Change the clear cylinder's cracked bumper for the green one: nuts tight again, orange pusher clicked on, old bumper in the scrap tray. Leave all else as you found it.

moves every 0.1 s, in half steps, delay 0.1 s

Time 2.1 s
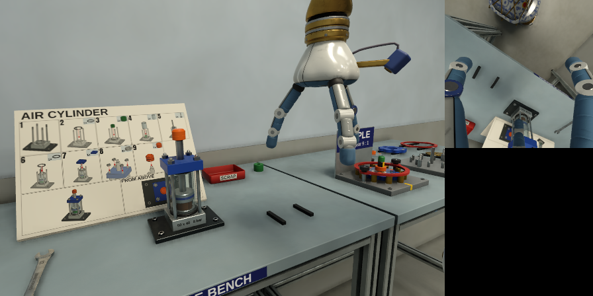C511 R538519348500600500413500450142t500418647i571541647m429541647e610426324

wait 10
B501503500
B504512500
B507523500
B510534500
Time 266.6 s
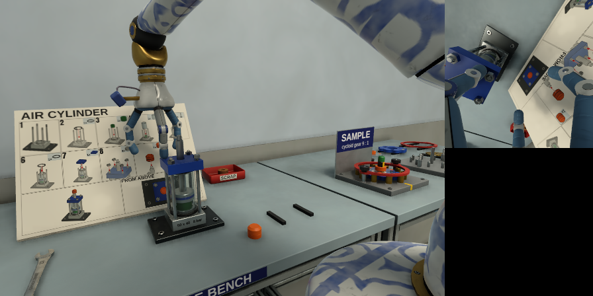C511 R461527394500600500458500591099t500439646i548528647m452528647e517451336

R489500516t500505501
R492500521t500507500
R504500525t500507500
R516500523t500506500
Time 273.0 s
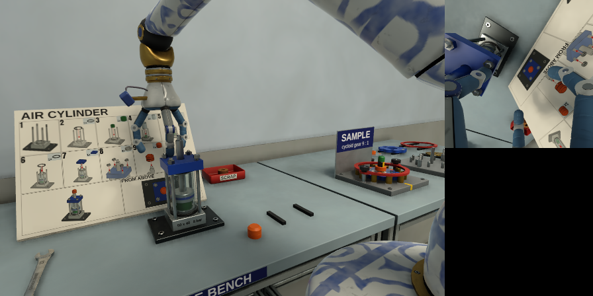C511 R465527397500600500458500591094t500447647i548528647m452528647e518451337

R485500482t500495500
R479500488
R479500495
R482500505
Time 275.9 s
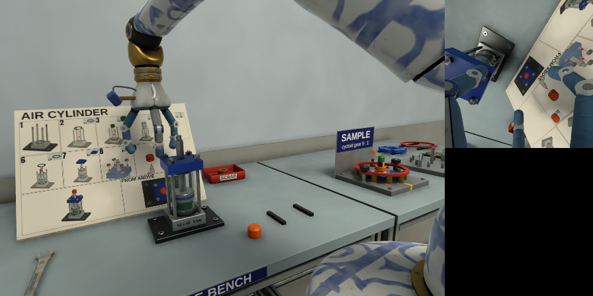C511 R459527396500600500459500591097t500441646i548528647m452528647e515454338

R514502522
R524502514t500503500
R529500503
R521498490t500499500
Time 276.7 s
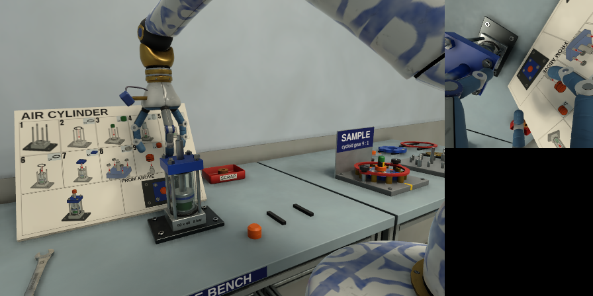C511 R465527397500600500458500591092t500449647i548528647m452528647e518450337

R485500482t500492500
R481502489
R481502496
R483500503t500501500
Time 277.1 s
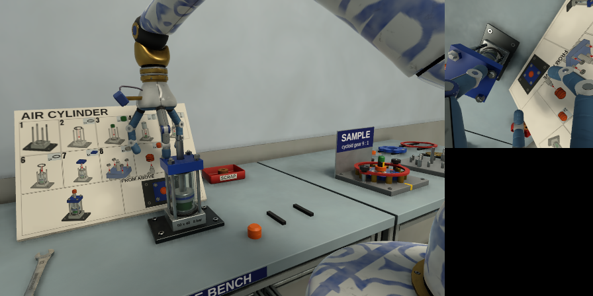C511 R462527394500600500458500591098t500440647i548528647m452528647e517450336

R486500510t500503500
R489500516t500504500
R492500521t500505500
R503500524
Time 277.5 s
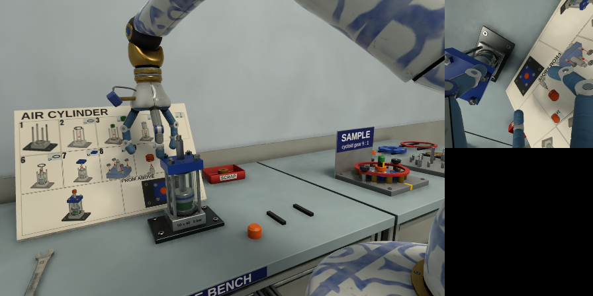C511 R459527395500600500458500591099t500439647i548528647m452528647e515453337

R513500524t500507500
R526502516t500506500
R533502509t500506500
R526500494t500501500
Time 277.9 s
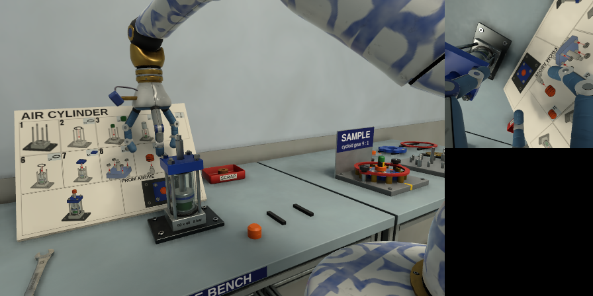C511 R462527399500600500459500591094t500446646i548528647m452528647e516453339

R515498486t500499500
R508500481t500496500
R502500480t500495500
R494500481t500495500
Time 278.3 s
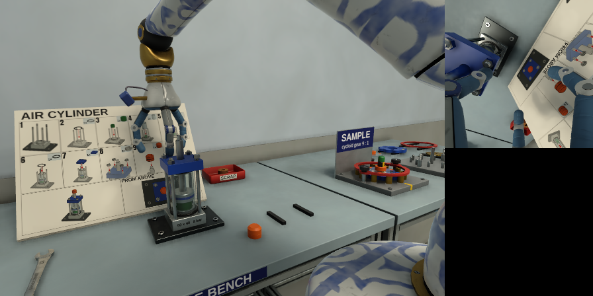C511 R465527397500600500458500591093t500448646i548528647m452528647e518450337

R485500482t500494500
R479502488
R481502496
R482500505
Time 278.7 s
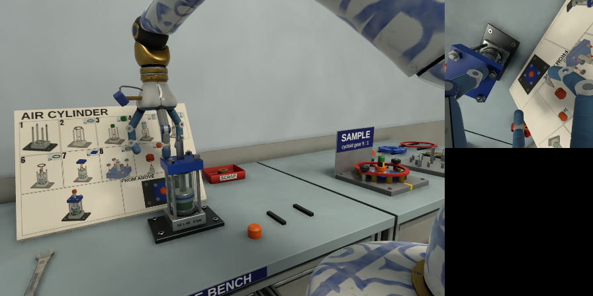C511 R462527394500600500458500591098t500441646i548528647m452528647e517451336

R485500511t500502501
R487500518t500503501
R495500521
R504500522t500505500
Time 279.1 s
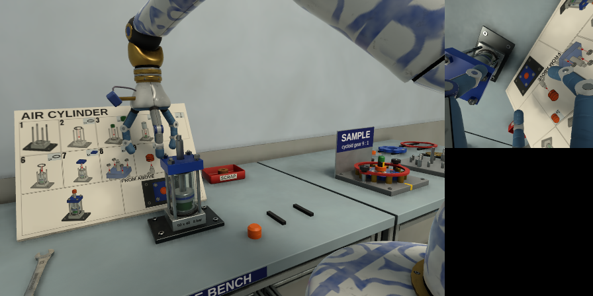C511 R459527396500600500458500591099t500440647i548528647m452528647e515453338

R514502522t500507500
R525502517
R534502511t500509500e509484491
R537502504t500510500
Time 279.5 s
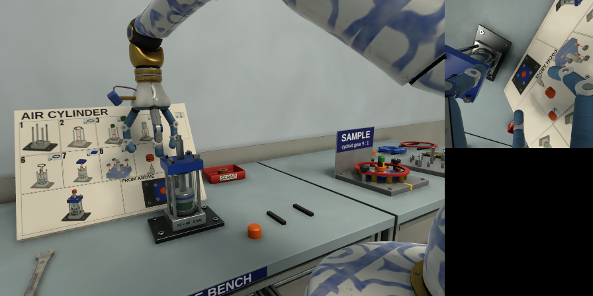C511 R459527397499600499460500592099t500439646i548528647m452528647e515454339

R536502501t500509500
R530502499t500509501
R522508496t500508501
R497506483t500508501
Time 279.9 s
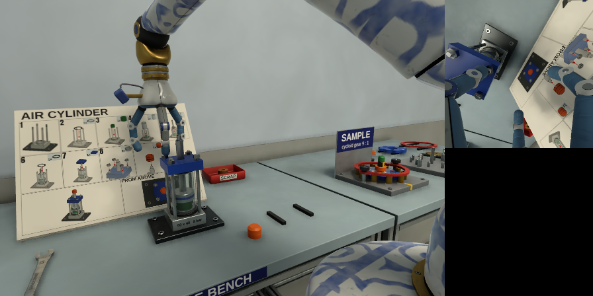C511 R464526396500600499461501592096t500443646i548528647m452528647e517451337

R490500476t500503500
R488502482t500499500
Rt500497500
Rt500498500
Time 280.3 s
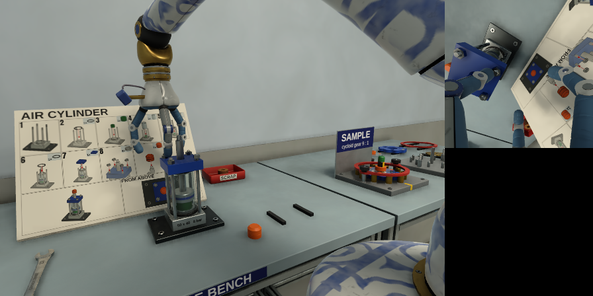C511 R464527393500600500458500591092t500449647i548528647m452528647e518449334

Rt500499500
R500500500t500499500
Rt500499500
Rt500499500
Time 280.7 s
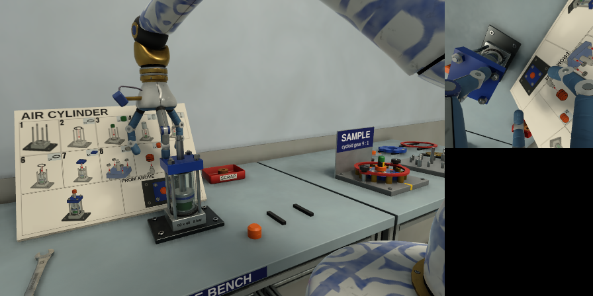C511 R463527393500600500458500591094t500446647i548528647m452528647e518449334

hold
Rt500499500
hold
hold
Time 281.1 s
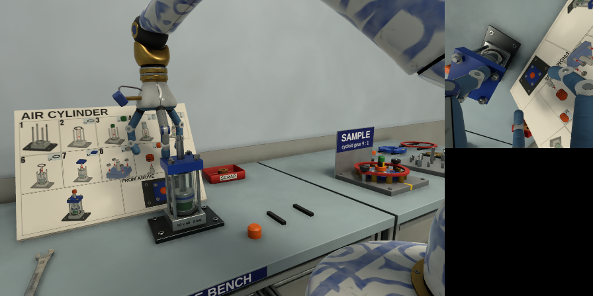C511 R463527393500600500458500591095t500445647i548528647m452528647e518449334

hold
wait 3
R492500504
R485500507
R481500509
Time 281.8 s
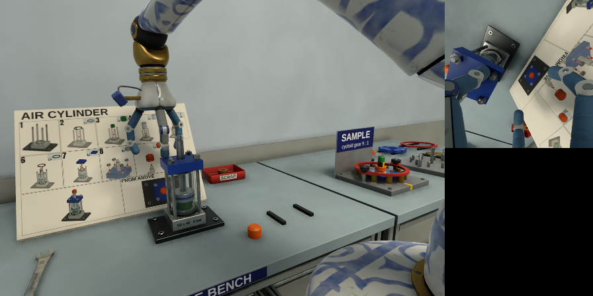C511 R462527393500600500458500591096t500443647i548528647m452528647e517449334

R484500513
R489502519t500502500
R494502523t500503500
R503502524t500504500
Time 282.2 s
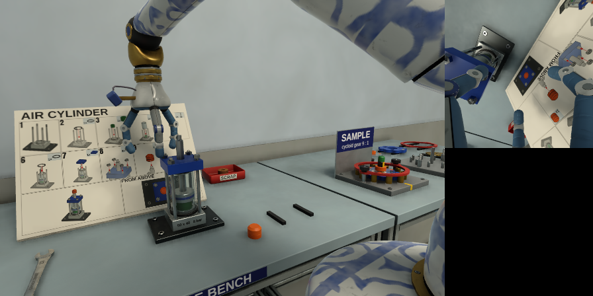C511 R459527396500600500459500591097t500442646i548528647m452528647e515453337

R514502522
R526500516t500507501
R535500510t500507501
R536502501t500504501
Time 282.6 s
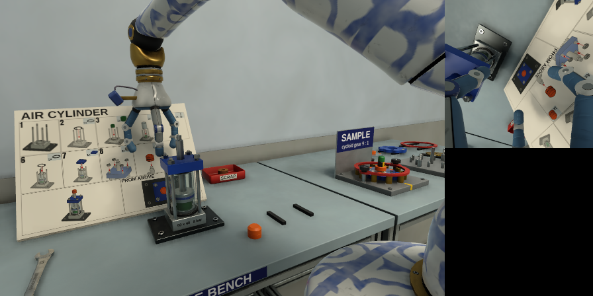C511 R461527399500600500460500592094t500447647i548528647m452528647e515454339

R518500485t500499500
R507500480t500498500
R501500481t500494500
R495500479t500492500
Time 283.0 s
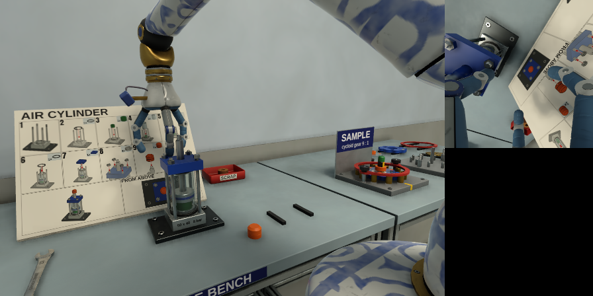C511 R465527397500600500458500591092t500450647i548528647m452528647e518450337

R485500482t500493499
R479502488
R479502495
R483498503
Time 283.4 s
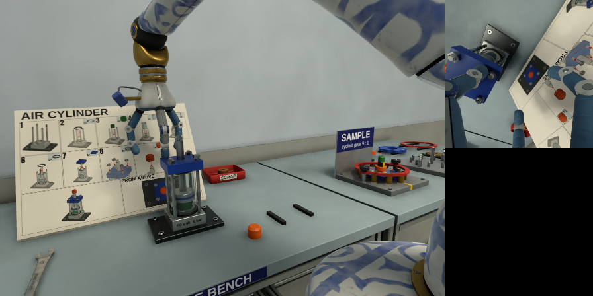C511 R462527394500600500458500591098t500441646i548528647m452528647e517450335

R486500510t500501500
R487500518t500502501
R492500521
R504502522t500504501
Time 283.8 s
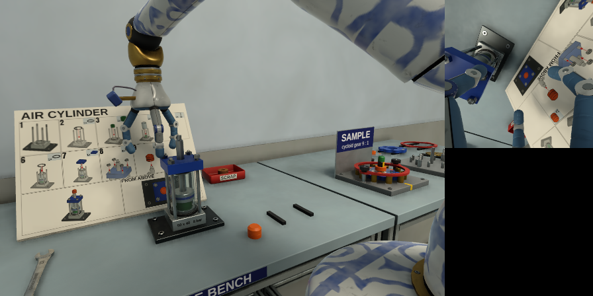C511 R459527397500600500458500591098t500440647i548528647m452528647e514454338

R515502520t500505500
R525502517t500507500
R534502511t500509500
R535502505t500511500
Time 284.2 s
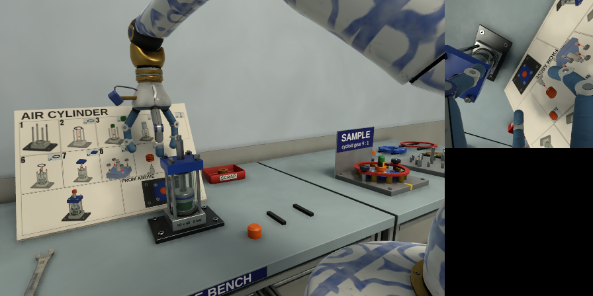C511 R459527397499600499460501592100t500437646i548528647m452528647e515454339

R534502500t500511500
R531502497t500509500
R527502497
R515506493
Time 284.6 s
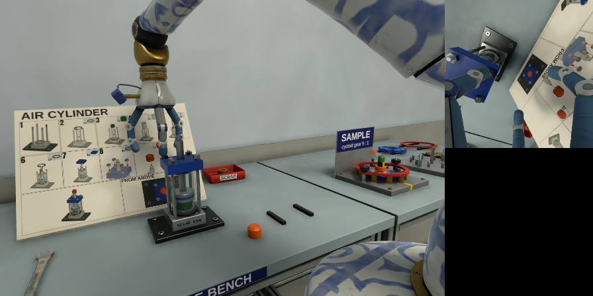C511 R464526395500600499462501592096t500443646i548528647m452528647e517451336

R493506483
R491500482t500502501
Rt500501501
Rt500500501
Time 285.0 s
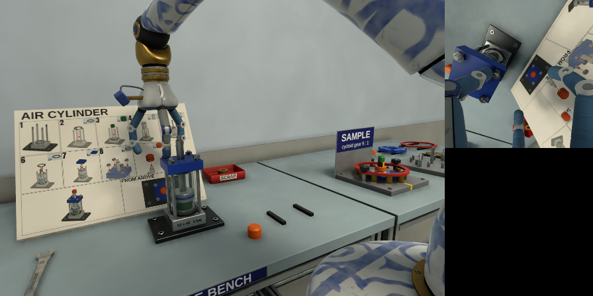C511 R464527393500600500459500591093t500448647i548528647m452528647e518449335

Rt500499500
Rt500499500
R499494502t500499500
R500486500t500499500
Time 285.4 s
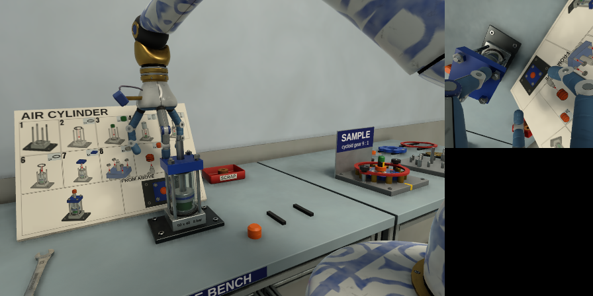C511 R463527393500600500458500591094t500446647i548528647m452528647e518449334

R505482489t500499500
R513484475t500498500
R520490461
R530496457
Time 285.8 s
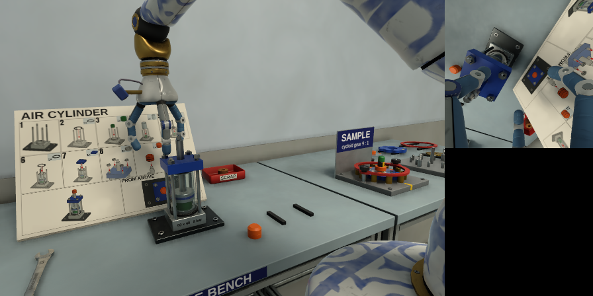C511 R465524389500600500458500591095t500445647i548528647m452528647e520446332

R560498474
R584500498
R574504510
R542510510
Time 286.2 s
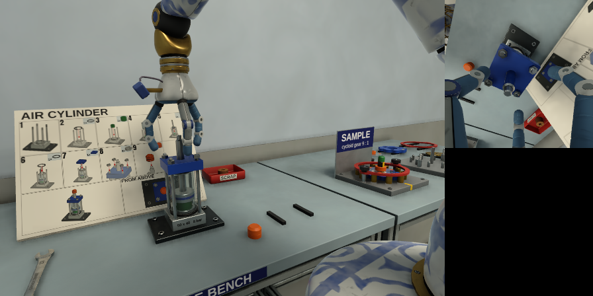C511 R478524386499600500458499591095t500444647i548528647m452528647e528438326

R514516508
R500518510
R490512508
R483504503
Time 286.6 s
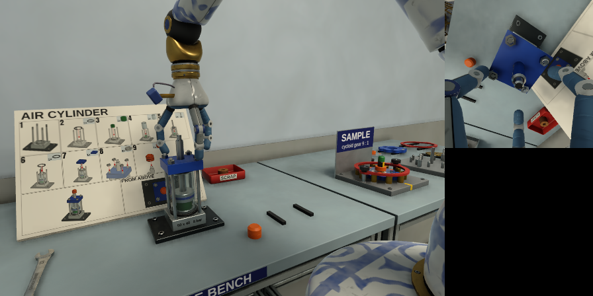C511 R481527387500600500458500591097t500442647i548528647m452528647e530438327

R479500505
R482500512t500505500
R487500518
R494500523t500507500
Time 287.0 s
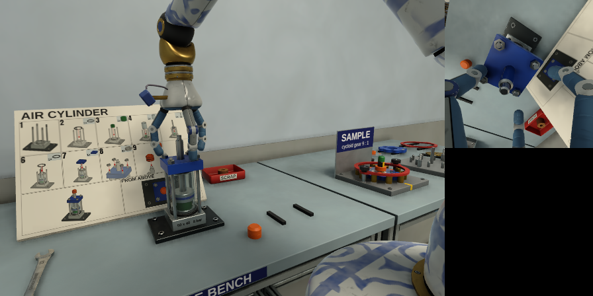C511 R477527388500600500458500591098t500440647i548528647m452528647e527440329

R504500525t500507500
R516498523t500506500
R525498513
R524498500t500499500
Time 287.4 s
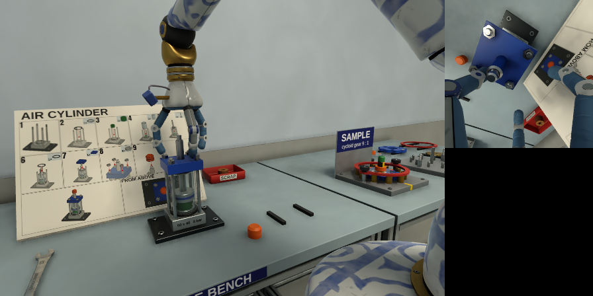C511 R479527393500600500459500591093t500447647i548528647m452528647e526441331

R519500491t500497500
R515500486t500496500
R508500481t500494500
R500500478t500494500
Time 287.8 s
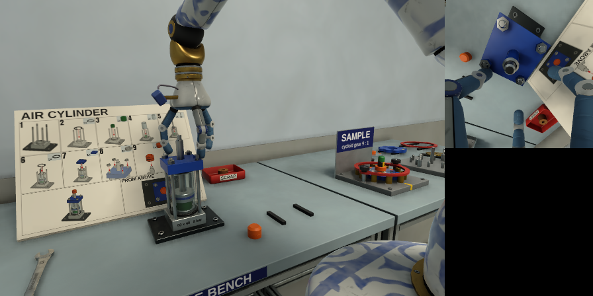C511 R483527391500600500458500591093t500448647i548528647m452528647e529439330

R493500478t500493500
R485498482
R481498489t500497500
R481500496t500501500
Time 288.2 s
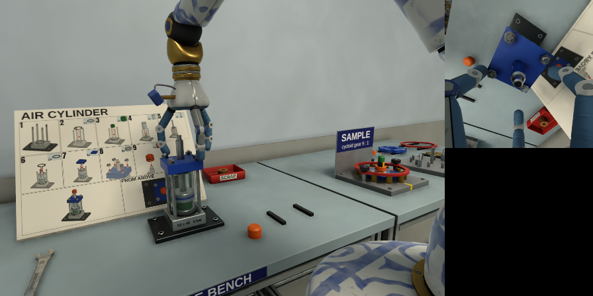C511 R481527388500600500458500591098t500440647i548528647m452528647e530438328

R482500505
R485500511t500503500
R487500518
R492500521t500506500
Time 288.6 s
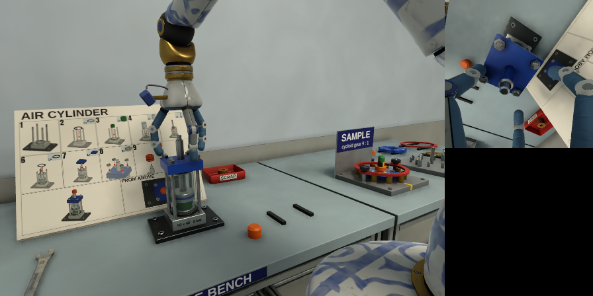C511 R477527388500600500458500591100t500438646i548528647m452528647e528440329

R503500524t500508500
R516500523t500508500
R527498517t500506500
R535498510t500506500
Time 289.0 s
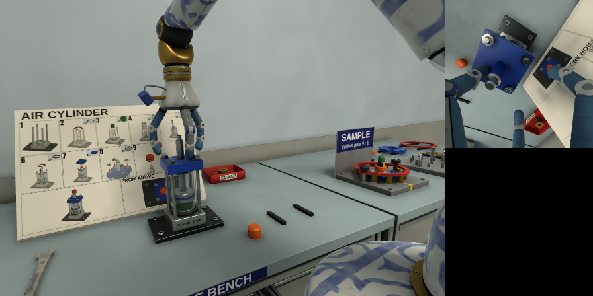C511 R476527391499600500460500592096t500443646i548528647m452528647e526441331

R533500499
R518500485t500499500
R508500481t500496501
R502500480t500493501
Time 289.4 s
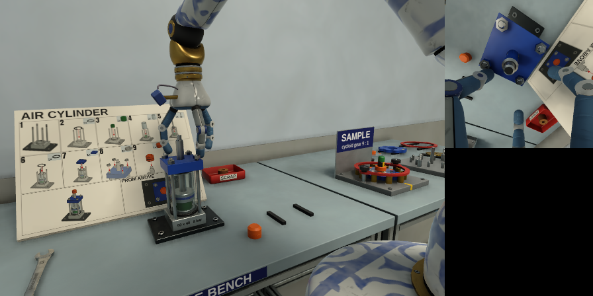C511 R482527391500600500459500591091t500451646i548528647m452528647e529439330

R493500478t500492501
R487500481t500493500
R479498488t500495499
R478498497
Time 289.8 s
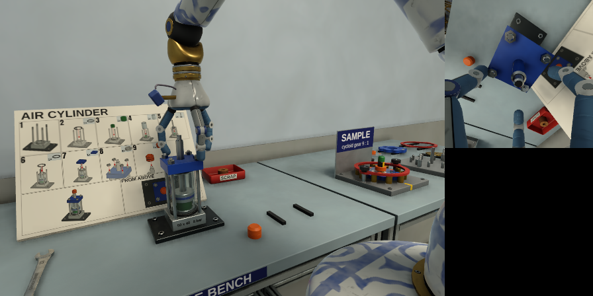C511 R481527387500600500458500591098t500441647i548528647m452528647e530438328

R482500505t500501500
R486500510t500503500e482512505
R489500516t500504500
R492500521t500506500
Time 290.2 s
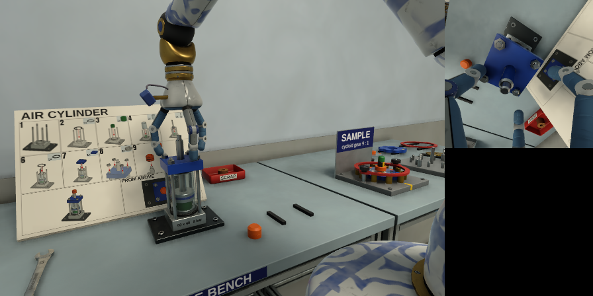C511 R478527388500600500458500591100t500438646i548528647m452528647e527440328

R504500525t500507500
R514500525t500508501
R526500516t500507501
R535500510
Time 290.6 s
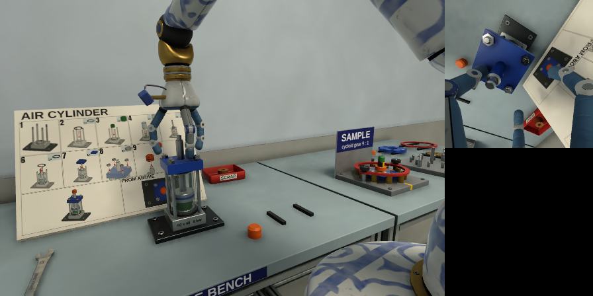C511 R476527391499600500460500592096t500443646i548528647m452528647e526441330

R533502499t500502500
R519500487t500499500
R508500481t500496500
R502498480t500493500
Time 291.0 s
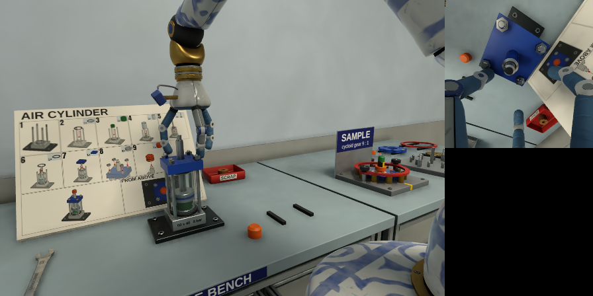C511 R483527391500600500458500591092t500450647i548528647m452528647e529439329

R494498477t500493500
R489500473t500492500
R488500479t500493499
hold
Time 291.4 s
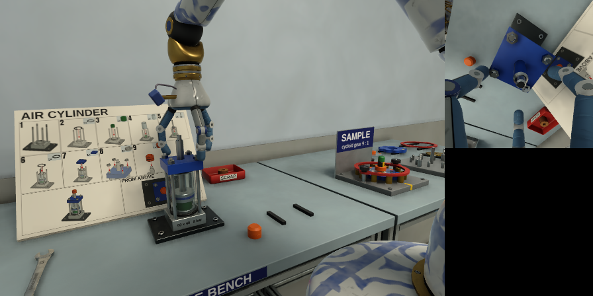C511 R482527387500600500458500591097t500442647i548528647m452528647e530438327

Rt500501500
R500498500t500503501
hold
Rt500502500
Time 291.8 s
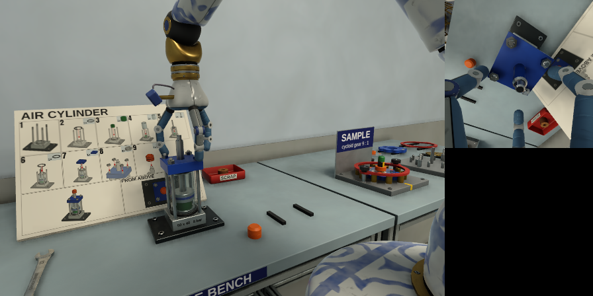C511 R481527386500600500458500591096t500443647i548528647m452528647e530438327

R493500503
R484500506
R479500510
R482500515
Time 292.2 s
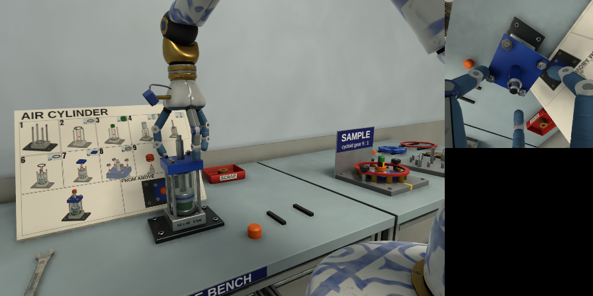C511 R479527387500600500458500591097t500442647i548528647m452528647e529438327

R487500518
R494500523t500505500
R504502525t500506500
R516502523t500504500
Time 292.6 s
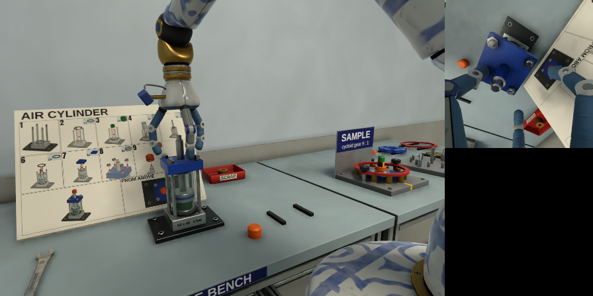C511 R476527390500600500459500591096t500444646i548528647m452528647e526441330

R524500512
R524498500t500499500
R520498492t500498500
R518500485t500496501
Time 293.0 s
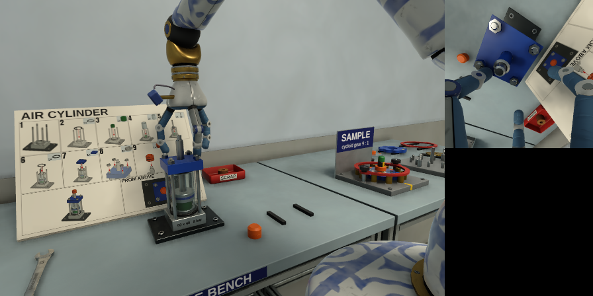C511 R481527392500600500459500591092t500449646i548528647m452528647e528440331

R511502481t500493501
R502500477t500491501
R490500479t500491500
R484500481t500492499
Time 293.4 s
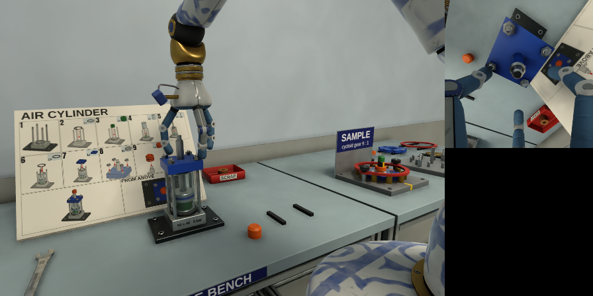C511 R483527389500600500458500591096t500443647i548528647m452528647e530438328

R481500489
R481500496
R483500503t500503500
R484500509t500504500
